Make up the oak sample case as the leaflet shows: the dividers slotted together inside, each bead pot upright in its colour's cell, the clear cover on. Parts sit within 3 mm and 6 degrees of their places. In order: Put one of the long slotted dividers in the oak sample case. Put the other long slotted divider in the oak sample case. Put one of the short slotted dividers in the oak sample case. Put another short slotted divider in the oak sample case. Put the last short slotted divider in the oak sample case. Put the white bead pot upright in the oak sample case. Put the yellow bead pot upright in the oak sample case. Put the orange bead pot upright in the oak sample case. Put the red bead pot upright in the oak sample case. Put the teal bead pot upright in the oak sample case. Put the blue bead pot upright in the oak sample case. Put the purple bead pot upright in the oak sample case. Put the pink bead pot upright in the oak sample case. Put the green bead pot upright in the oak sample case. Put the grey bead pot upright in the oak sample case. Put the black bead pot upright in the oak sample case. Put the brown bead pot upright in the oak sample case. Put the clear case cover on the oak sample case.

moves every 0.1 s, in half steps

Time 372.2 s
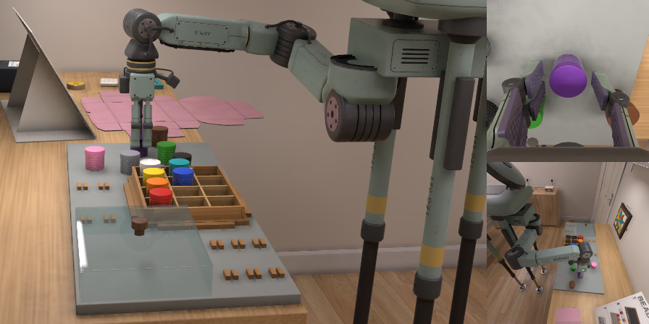C518 R450631688500600500478500597056e534580720

R500500500
hold
R500500500500500500460
R500500500500500500460
R500500500500500500460
R500500500500500500460
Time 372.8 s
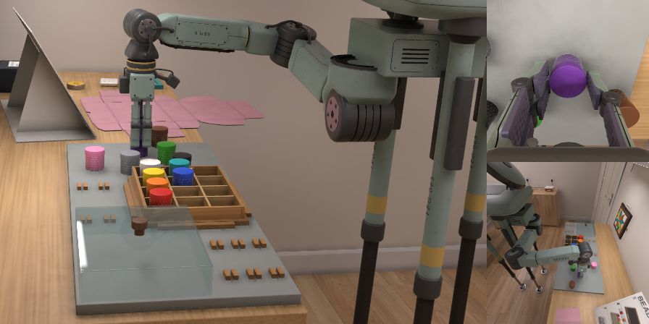C518 R450631688500600500478500597044e534580720

R500500500500500500460
R500500500500500500490
R500500500500500500490
R500500500500500500490
R500480500
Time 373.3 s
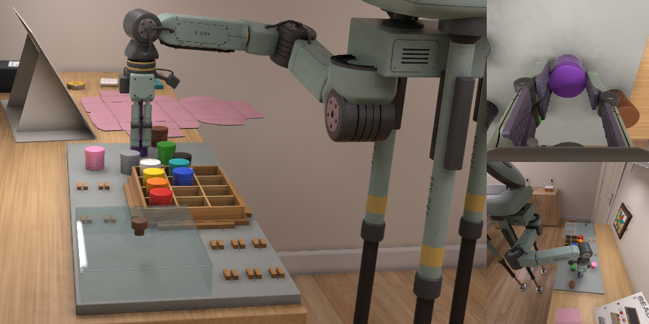C518 R450630688500600500478500597040e534580720

R500446500500498500500
R503424493500492500500e499458488
R507418484500486500500e498454486
R518434455500480500500
R534458421500476500500
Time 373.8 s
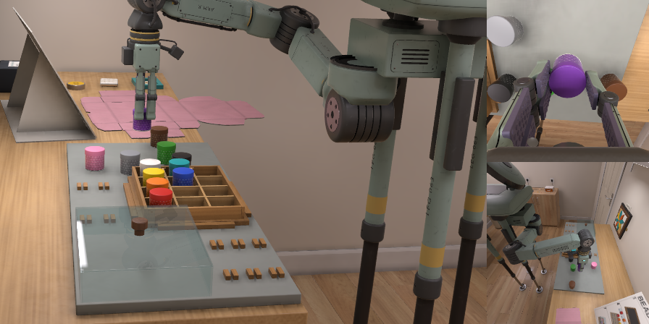C518 R453613682499600500467500594040e534571718

R544480395501474498500
R548492385501474498500
R548500384498474499500
R550502384498472499500e474486484
R549500386498472499500
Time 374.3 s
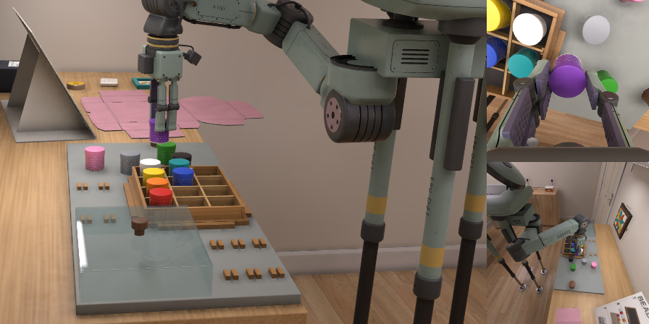C518 R464611655499600501447499584040e530568715

R548500384498474499500
R549500382498474499500
R549500382499472497500e432496460
R548504385499474497500e421512455
R547514387498474499500
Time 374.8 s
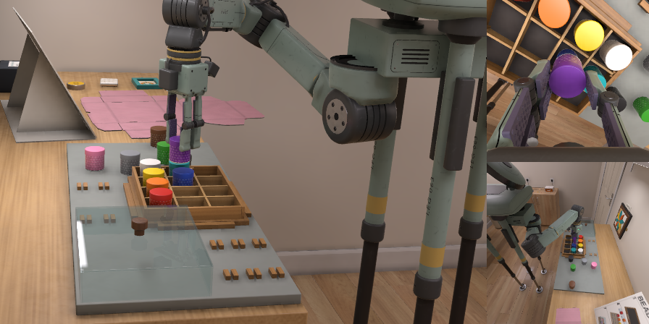C518 R477612624499600501428499569040e514566705

R536528415498480499500
R523544449498486499500
R510546478498492499500
R501526494
R498508499
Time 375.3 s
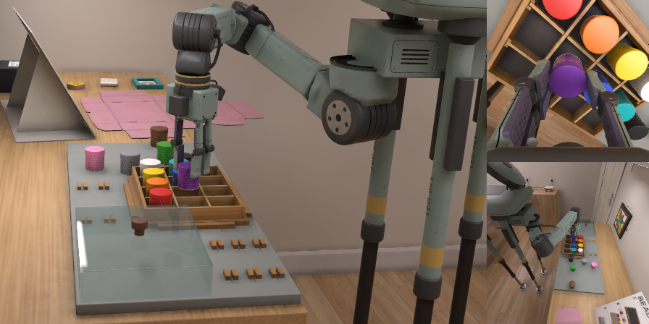C518 R483620612500600500420500560040e505569699

R500502500
hold
hold
hold
R499512502
R497526501500502500500
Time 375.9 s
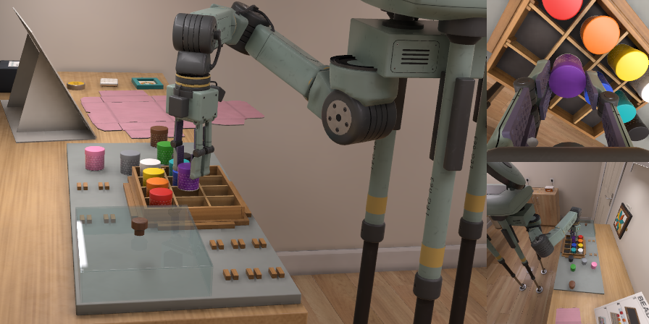C518 R483622612500600500420499560040e505569699

R499532502
R500526500
R500520500
R500512500
R500506500
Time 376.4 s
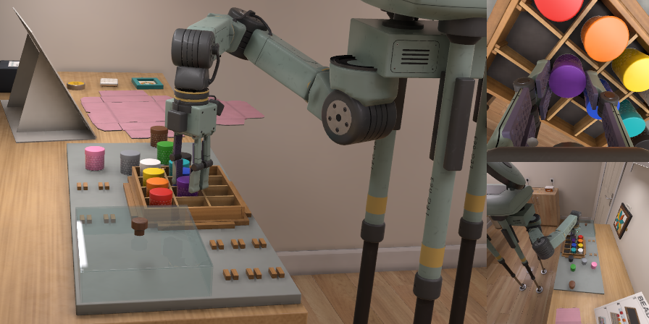C518 R483628612500600500421500561040e504572699

hold
hold
R500500500500500500516
hold
hold
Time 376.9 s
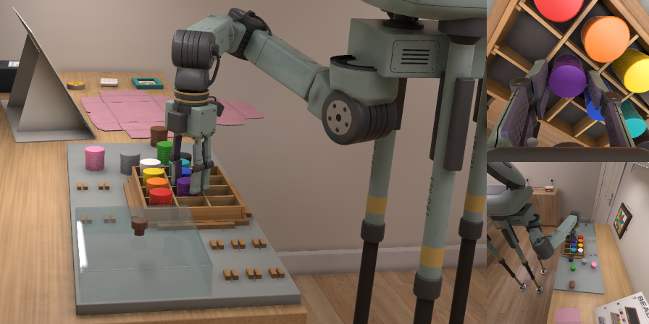C518 R483628612500600500421500561049e504572699

hold
hold
hold
R500496500
R499470502
R493446506500502500500e513474501
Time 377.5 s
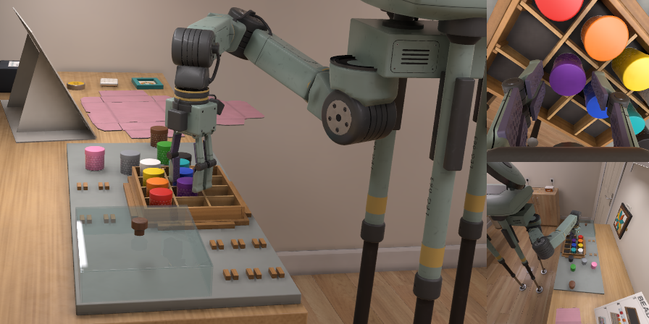C518 R483626612500600500421500561056e504571699

R470448528500510500500e522478510
R443464553500518500500e528494521
R424482571500522500500e527508528
R413492581500524500500e522512523
R408498586500524500500e520510520
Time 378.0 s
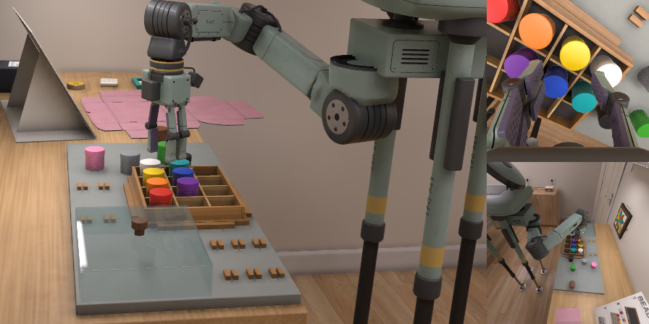C518 R470617624500600500429500571056e511570704

R406500587500524500500
R405502589502526501500
R409502584501524503500
R406504587501526503500
R410510582502524501500
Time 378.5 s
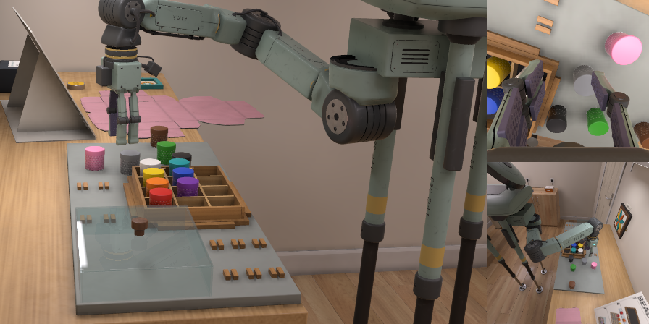C518 R445617647500600499447501585056e511573706

R422522570502522501500
R442532555503518503500
R466528531503512503500
R487514509
hold
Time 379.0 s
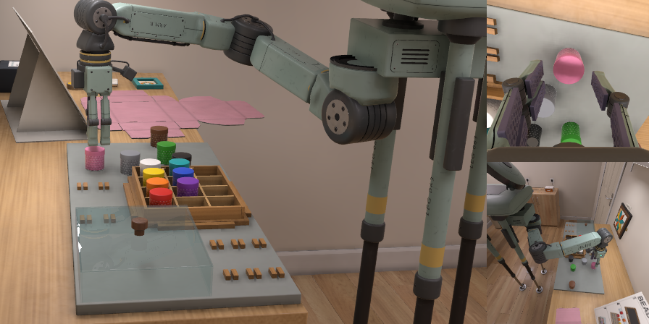C518 R430623661500600500461500592056e508576704

R500502500
hold
hold
R500514500
R500528500
